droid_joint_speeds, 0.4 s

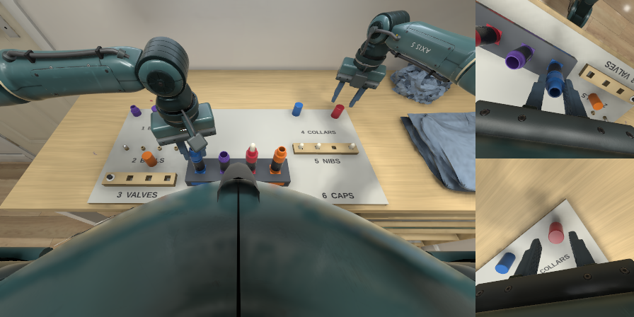R joints 84 41 -90 58 -92 85 -138, 587 -348 79, 0 0 -100, -42 -91 0, 46. L joints 86 37 -88 124 88 -91 -78, 345 103 125, 0 0 -100, -27 96 0, 28. Torso joints 367. Base. Head 0 57. Camera 99 0 481, 54 0 -84, 0 -100 0

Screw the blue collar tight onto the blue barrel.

[0.00, 0.00, 0.00, 0.00, 0.00, 0.00, 0.00, 0.58, 0.02, -0.01, -0.02, -0.01, 0.01, 0.01, -2.06, 0.99, 0.000, 0.000, 0.000, 0.000, 0.00, 0.00]
